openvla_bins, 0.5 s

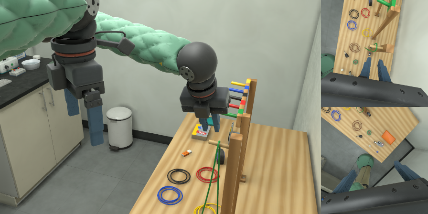R -137 27 549, -1 89 46, 54 39 -75, 110. L 132 50 799, 26 70 66, 91 5 -40, 20. Camera 1799, 0 -89 -46

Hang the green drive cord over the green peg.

128 128 128 128 128 128 255 133 139 139 128 128 128 47
